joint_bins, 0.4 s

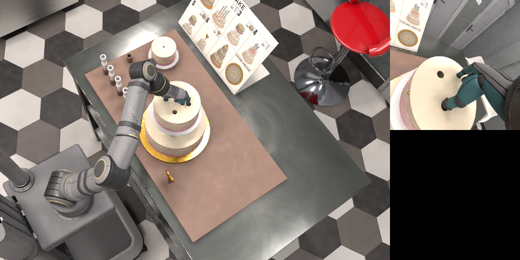R joints 45 42 96 87 99 -95 -93, 519 46 258, 3 -2 -100, 72 -69 3, 38, tips 13 4 105, 13 73 105, 6 38 52. Torso joints 538. Base. Camera 129 -463 1570, 27 28 -92, 83 -54 8

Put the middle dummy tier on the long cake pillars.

129 128 128 128 128 129 128 127 127 104 131 127 150 132 128 128 128 128 128 128 128
